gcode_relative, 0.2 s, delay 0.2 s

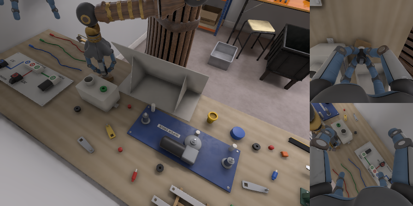R 567 9 337, 12 66 -74, 75 -55 -37, 195, tips 0 -110 179, 109 0 179, 0 109 179, -109 0 179. L 376 168 67, 0 0 -100, -19 -98 0, 25, tips 0 22 179, 23 0 179, 0 -23 179, -22 0 179. Base. Camera 430 844 644, -29 -51 -81, -90 44 4

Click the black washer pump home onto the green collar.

T2 G91 G1 X-0.2 Y0.1 Z13.2 A0.0 B0.0 C0.0 S9.3
T2 M100 (thumb) 0.0 -1.6 -1.1
T2 M100 (index) -2.6 0.1 -1.3
T2 M100 (middle) -0.1 1.5 -1.0
T2 M100 (ring) 1.3 0.0 -0.6
